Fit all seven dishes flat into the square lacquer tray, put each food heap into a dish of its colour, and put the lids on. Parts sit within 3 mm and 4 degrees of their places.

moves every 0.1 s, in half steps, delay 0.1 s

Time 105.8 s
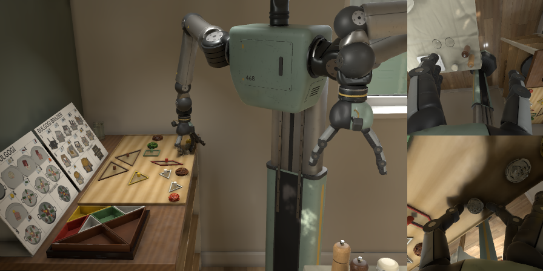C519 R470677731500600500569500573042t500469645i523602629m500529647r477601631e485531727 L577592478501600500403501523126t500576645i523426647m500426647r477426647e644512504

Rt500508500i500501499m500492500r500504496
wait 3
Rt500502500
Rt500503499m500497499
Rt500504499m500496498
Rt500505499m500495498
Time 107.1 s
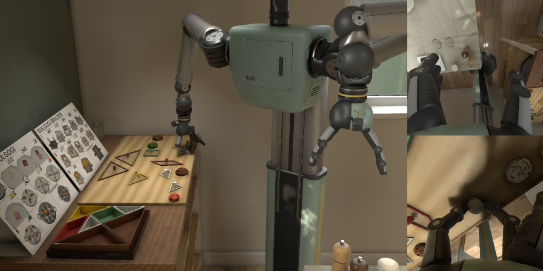C519 R470677731500600500569500573027t500478645i523603628m500523647r477602630e485531727 L577592478501600500403501523126t500576645i523426647m500426647r477426647e644512504

R502452500
R502430494e524436490
R496420476e526430484
R485436436498498500500e508444482
R474458396e490468484
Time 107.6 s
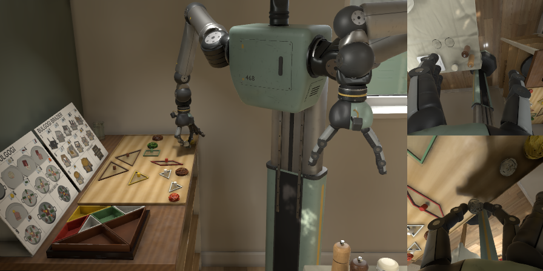C519 R469661727500600500568500573027t500478645i523603628m500522647r477602630e489515723 L577592478501600500403501523126t500576645i523426647m500426647r477426647e644512504

R468480378500498500500e472492488
R468494376500496500500e456512491
R468500374e446526491
R468500378498496500500e440534489
R468498374e434546485
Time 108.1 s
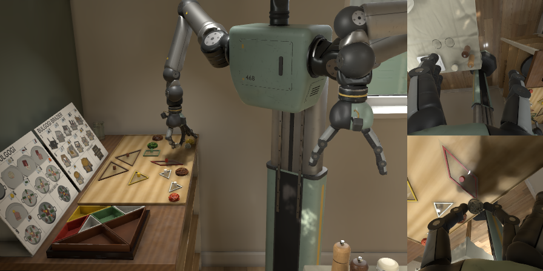C519 R461658697500600500566500575027t500478645i523603628m500522647r477602630e480517721 L577592478501600500403501523126t500576645i523426647m500426647r477426647e644512503

R470498376500496500500e424556477
R470498374500494500500e418560471
R468498378500494500500e415568461
R468500378500496500500e413576449
R468500378500496500500e415580437
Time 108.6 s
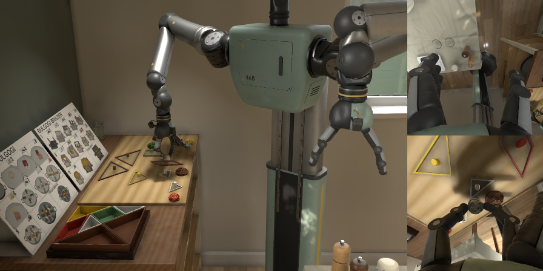C519 R450657659500600500563500578027t500478645i523603628m500522647r477602630e454536711 L577592478501600500403501523126t500576645i523426647m500426647r477426647e644512504

R468498376500496500500
R470498378500496500500
R470498376500494500500
R470498376500494500500
R470498378e450558391
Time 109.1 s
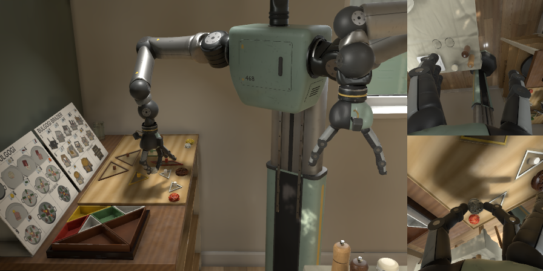C519 R441657624501600500559499580027t500478645i523603628m500522647r477602630e434557688 L577592478501600500403501523126t500576645i523426647m500426647r477426647e644512504

R468498374500496502500e456548381
R468500374500496502500e462530377
R470502380500496502500e468504374
R470502390e476486380
R475506408e486480398
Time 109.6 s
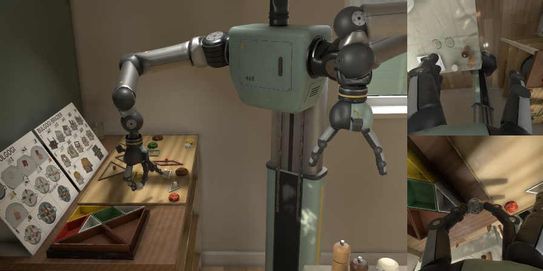C519 R432658590501600500557499582027t500478645i523603628m500522647r477602630e425562655 L577592478501600500403501523126t500576645i523426647m500426647r477426647e645512504

R481514432e495490422
R487520456e501508446
R496520480500498500500
R498514494
R498508500498500502500
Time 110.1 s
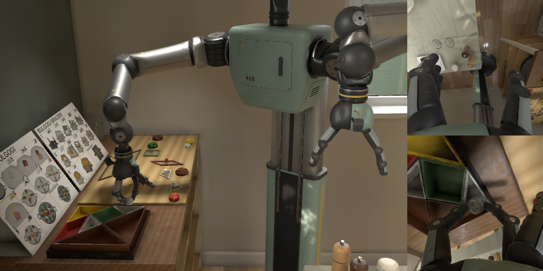C519 R429662575502600500556499583027t500478645i523603628m500522647r477602629e424562642 L577592477501600500403500523126t500576645i523426647m500426647r477426647e645512504

R502506500
hold
hold
hold
hold
R500498504
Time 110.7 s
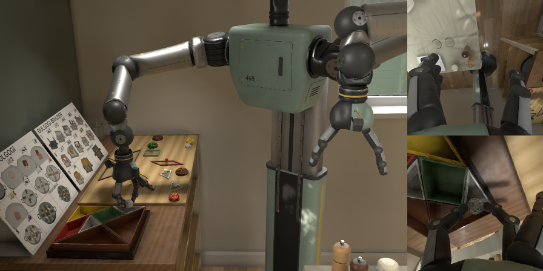C519 R428664575501600500556500583027t500478645i523603628m500522647r477602629e424563642 L577592478501600500403500523126t500576645i523426647m500426647r477426647e645512504

R502498506
R502498504
hold
hold
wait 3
R498508504
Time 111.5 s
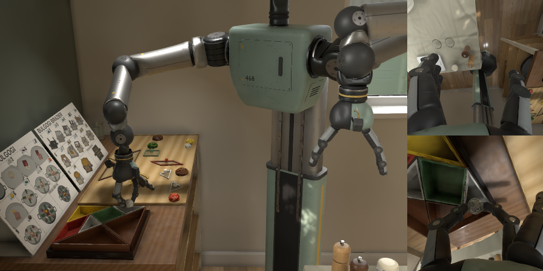C519 R428664575501600500556500583027t500478645i523603628m500522647r477603629e424563643 L577592478501600500403500523126t500576645i523426647m500426647r477426647e645512504

R496518504502500498500
R496518504
R498510502
R500504502
hold
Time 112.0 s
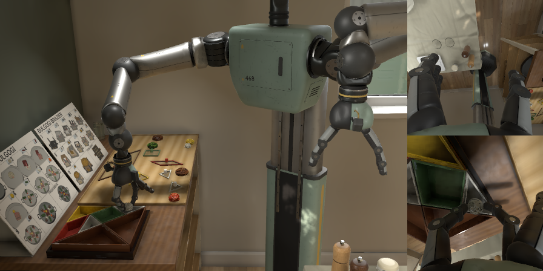C519 R428667576502600501556498583027t500478645i523603628m500522647r477603629e425565642 L577592477501600500403501523126t500576645i523426647m500426647r477426647e645512504

hold
hold
Rt500487500m500509500
Rt500480498m500512499
Rt500480498m500512499
Rt500495500m500503500
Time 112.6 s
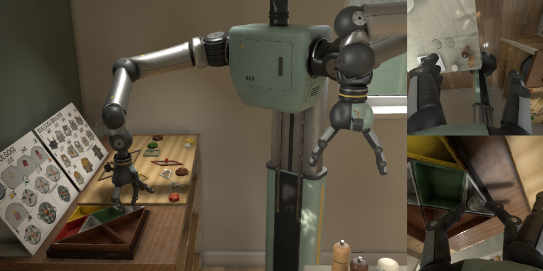C519 R428667576502600501556498583041t500469645i523603628m500528647r477603629e425565642 L577592478501600500403500523126t500576645i523426647m500426647r477426647e645512504

Rt500505500m500497500
Rt500509501m500495500
Rm500496500
Rt500505500
Rt500503500
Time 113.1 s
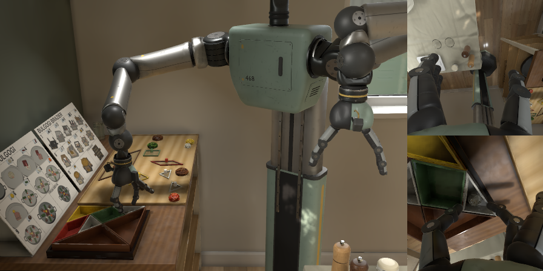C519 R428667576502600501556498583042t500469645i523603628m500528647r477603629e425565642 L577592478501600500403500523126t500576645i523426647m500426647r477426647e645512504

hold
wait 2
R502478508t500499500i500499501m500501500r500500499
R504460518
R513460548r500501499
R521470582500502500500t500499500m500501500r500504496
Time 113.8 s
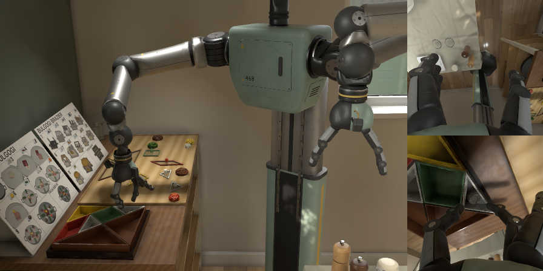C519 R428663577502600500556499583041t500470645i523603629m500528647r477600631e424563644 L577592477501600500403501523126t500576645i523426647m500426647r477426647e645512504

R528482608r500504496
R530492624500504498500
R532498630500506498500r500502498
R532500626
R534500625500504500500
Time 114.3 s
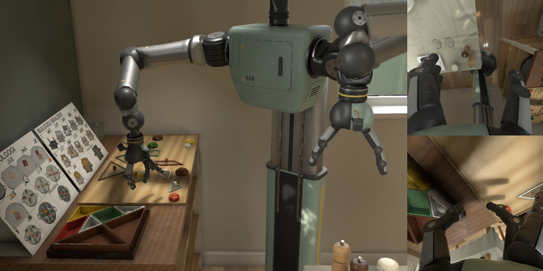C519 R435659606501600500559499581042t500469645i523602629m500529647r477600631e428558672 L577592478500600500403500523126t500576645i523426647m500426647r477426647e645512504

R532500624500506500500
R532500624500506498500
R532500626500506498500
R532500626498506500500e588454601
R532500624498506500500e597454591
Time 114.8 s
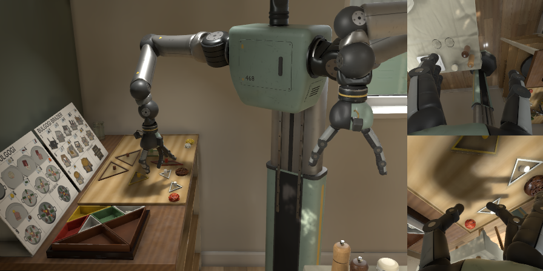C519 R444659644501600500563499578043t500469645i523602629m500529647r477600632e450546709 L577592478501600500403500523126t500576645i523426647m500426647r477426647e645512504

R532500622500506500500e599450576
R534500627500506500500e605448564
R532500624500506500500e605450552
R530500624500506500500e599452538
R530500624500506500500e594454529
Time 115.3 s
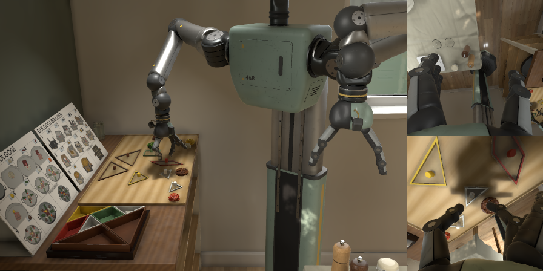C519 R453659679501600500567500574043t500469645i523602629m500529647r477600632e479532725 L577592478501600500403501523126t500576645i523426647m500426647r477426647e644512504

R532500624500506500500e586462519
R532500624500506502500e570460509
R534500627500506502500e526444490
R534500629500506500500e504448484
R530500628500504500500e496466486
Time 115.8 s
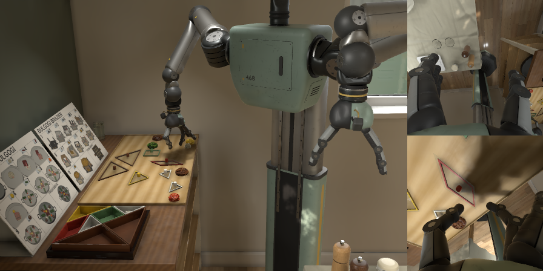C519 R461659710500600499571500571043t500469645i523602629m500529647r477600632e492521726 L577592478500600500403500523126t500576645i523426647m500426647r477426647e644512503

R528502626500504500500e500484494
R532502624502504500500e512504504
R528508610
R526516596500502502500
R517524568
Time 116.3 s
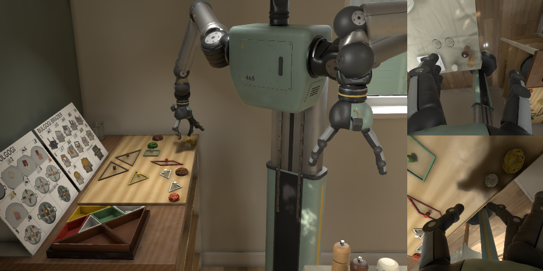C519 R470661746500600499573500568043t500469645i523602629m500529647r477600632e494520726 L577592478500600500403500523126t500576645i523426647m500426647r477426647e644512504

R511528542
R504524520e506530510
R502516506e510520508
R502510500e504512504
R502506500e500508502
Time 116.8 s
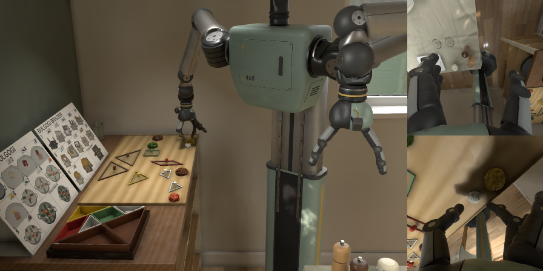C519 R472667754500600499574501568043t500469645i523602629m500529647r477600632e495527729 L577592478501600500403501523126t500576645i523426647m500426647r477426647e644512503

hold
hold
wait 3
R500500498
hold
hold
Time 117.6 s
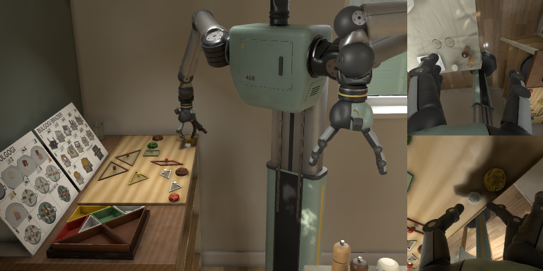C519 R471668754500600499574501568043t500469645i523602629m500529647r477600632e495527729 L577592478501600500403501523126t500576645i523426647m500426647r477426647e644512503

hold
R500514498502502500500
R498530496
R498534498
R500530500
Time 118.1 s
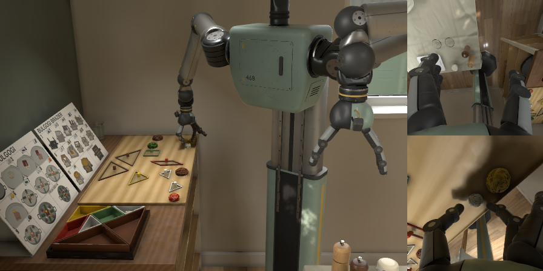C519 R471673753500600500574500567043t500469645i523602629m500529647r477600632e495532730 L577592478501600500403501523126t500576645i523426647m500426647r477426647e644512503

R500522500
R502512500
R502506500
hold
hold
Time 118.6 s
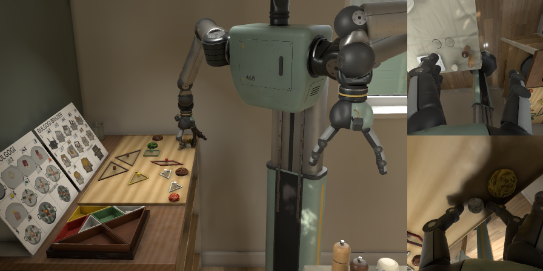C519 R471677753500600500574500567043t500469645i523602629m500529647r477600632e498537731 L577592478500600500403500523126t500576645i523426647m500426647r477426647e644512503

hold
Rt500508500i500501499m500492500r500505495
hold
hold
Rr500505495
Rt500503500m500497500
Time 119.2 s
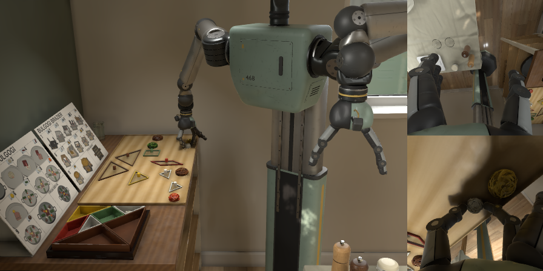C519 R471677753500600500574500567030t500476645i523603628m500523647r477601631e498537731 L577592478501600500403501523126t500576645i523426647m500426647r477426647e644512503

Rt500504500m500496500
Rt500505500m500494499
Rm500493499
Rt500505499m500492498
Rt500505498m500491497
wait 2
R502480500
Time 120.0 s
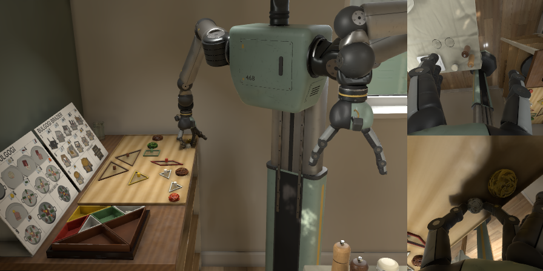C519 R471677753500600500574500567027t500477645i523603628m500522647r477601630e498537731 L577592478501600500403501523126t500576645i523426647m500426647r477426647e644512503

R502456500
R500432494e512440490
R496420480500496500500e516432486
R481434442500492500500e494432480
R468458404498488500500e458440475
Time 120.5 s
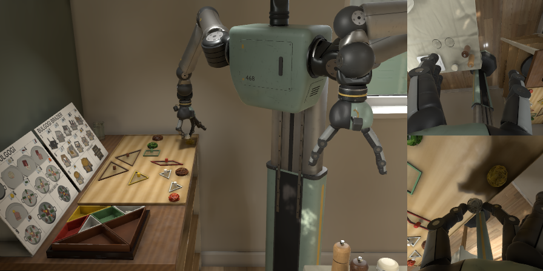C519 R470661750500600501573499568027t500477645i523603628m500522647r477601630e501525729 L577592478501600500403501523126t500576645i523426647m500426647r477426647e644512504

R460478383498486500500e430452469
R460494381498484500500e436474475
R460500379498482500500e452496485
R462498385500480500500e460506491
R462498383498478500500e454514489
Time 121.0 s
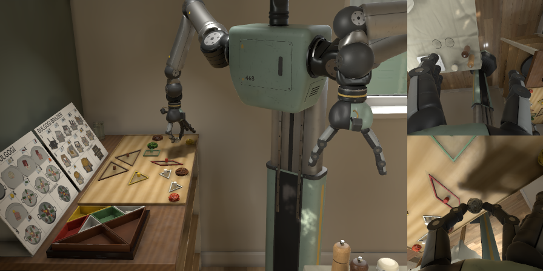C519 R458657715500600501560499580027t500477645i523603628m500522647r477601630e484515722 L577592478501600500403501523126t500576645i523426647m500426647r477426647e644512503

R462498383498478500500e448520487
R462500381498476500500e442528485
R460500383498476500500e438536483
R460500379498474500500e436544481
R462498383500474500500e432550475
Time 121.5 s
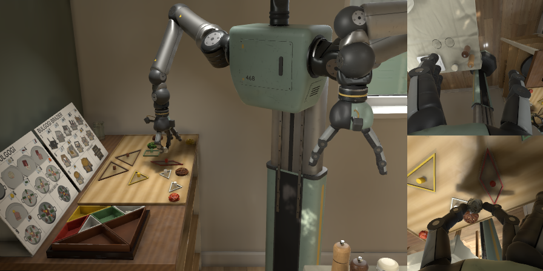C519 R447657685500600500542500591027t500477645i523603628m500522647r477601630e472521719 L577592478501600500403501523126t500576645i523426647m500426647r477426647e644512504

R460498383500474500500e428558469
R460498383500474500500e425564461
R460500381500472500500e425572453
R462500381498472500500
R462498383498474502500
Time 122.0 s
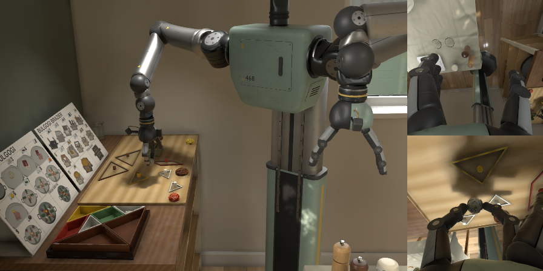C519 R435658648501600499515501599027t500477645i523603628m500522647r477601630e448541706 L577592478501600500403501523126t500576645i523426647m500426647r477426647e644512504

R462498385500474502500
R462500383500474500500
R460500381500474500500
R460498381500474502500e450556397
R460498383500476502500e456542389
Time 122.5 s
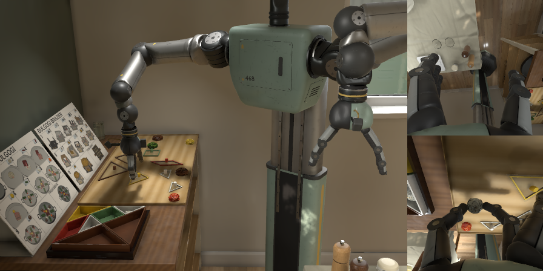C519 R423658615501600499491501600027t500477645i523603628m500522647r477601630e432559683 L577592478501600500403501523126t500576645i523426647m500426647r477426647e645512504

R460498383500478502500e464536387
R462498385500478502500e470520380
R462496383500478502500e474496372
R460496383500480502500e482482368
R458498383500482502500e494486368
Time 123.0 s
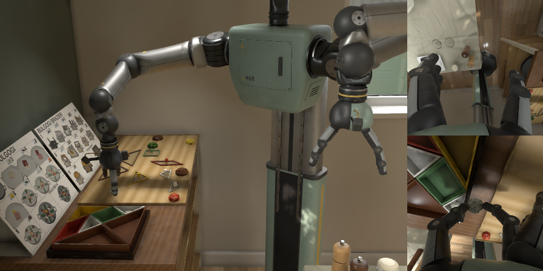C519 R413658585502600499472501596027t500477645i523603628m500522647r477601630e425563657 L577592478501600500403501523126t500576645i523426647m500426647r477426647e645512504

R460498387500484502500e506494370
R464502397500486502500
R471508416500490502500
R479516438498494502500
R485518460498496502500
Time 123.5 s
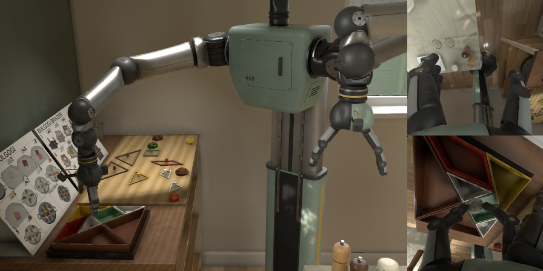C519 R403660556502600500459501591027t500477645i523603628m500522647r477601630e428562619 L577593477501600500403501523126t500576645i523426647m500426647r477426647e645512504

R492518484
R498514494
R500510502
R502504502
R500502502500500502500
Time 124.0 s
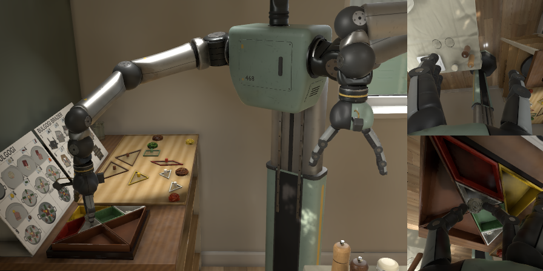C519 R402664553502600500459501591027t500477645i523603628m500522647r477601630e430564615 L577592478500600500403500523126t500576645i523426647m500426647r477426647e645512504

hold
hold
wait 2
R502498504
R502498506
hold
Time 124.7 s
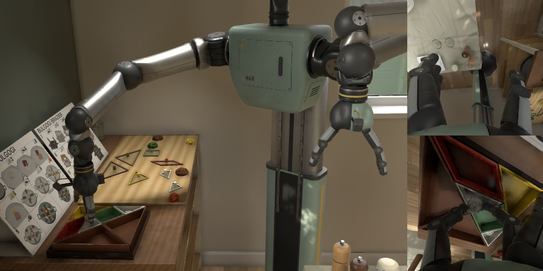C519 R402664553501600500459501591027t500477645i523603628m500522647r477601630e430564615 L577592478501600500403500523126t500576645i523426647m500426647r477426647e645512504

hold
hold
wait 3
R506506504
R508514506500498498500
R506516506
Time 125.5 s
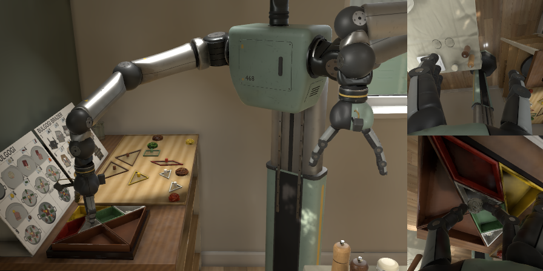C519 R403665554501600500458501591027t500477645i523603628m500522647r477601630e430565615 L577592478501600500403500523126t500576645i523426647m500426647r477426647e645512504

R502512504
hold
hold
hold
Rt500489500m500508500
Rt500483499m500512500
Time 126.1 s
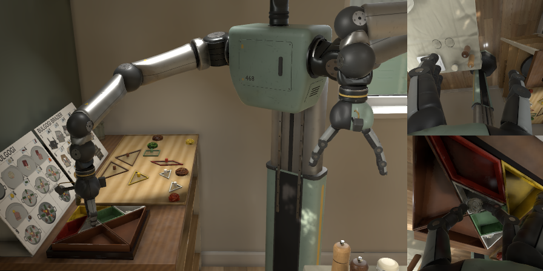C519 R403668554502600500458501591028t500476645i523603628m500522647r477601630e431566615 L577592478501600500403500523126t500576645i523426647m500426647r477426647e645512504

Rt500480498m500513500
Rt500495500m500504500
Rt500505500m500498500
Rt500509501m500495500
Rt500507500
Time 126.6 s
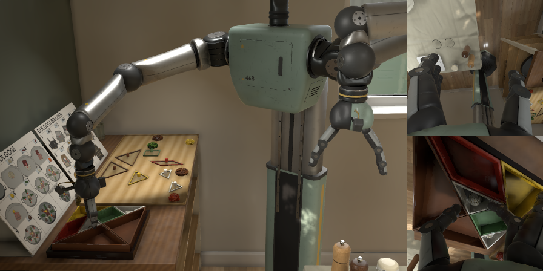C519 R403668554502600500458501591047t500466645i523603628m500530647r477601630e431566615 L577592477500600500403500523126t500576645i523426647m500426647r477426647e645512504

hold
hold
hold
R510482510t500499500i500499501m500502500r500503497
R522466520500498500500t500495500m500506500
R543466541500496500500
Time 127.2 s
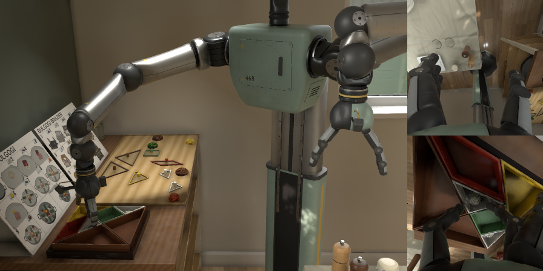C519 R404666554502600500458501591041t500469645i523603628m500528647r477601630e430565616 L577593477501600500403500523126t500576645i523426647m500426647r477426647e645512504

R563478563500492500500
R581488579500490500500t500497500
R591496585500488498500
R593498589500486498500t500499500
R595498589500484498500
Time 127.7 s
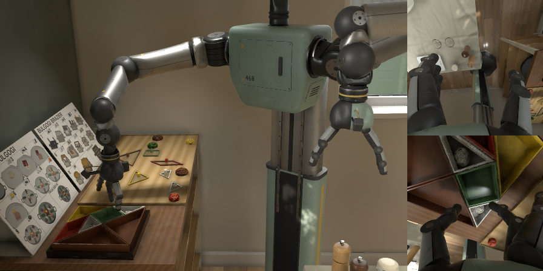C519 R424661573501600500450500586052t500464645i523602629m500534647r477601630e424563644 L577592478500600500403500523126t500576645i523426647m500426647r477426647e645512504

R595500587500484498500
R595500587500486500500
R595500589500486500500e505496558
R593502589500486498500e507496552
R583506579500490498500
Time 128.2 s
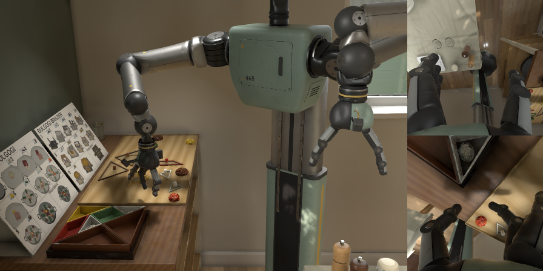C519 R447661595499600500439500579052t500464645i523602629m500534647r477601630e425563659 L577592478501600500403500523126t500576645i523426647m500426647r477426647e645512504

R571510567502492498500
R551518549
R532522531500498500500
R516520518500498500500
R508516508
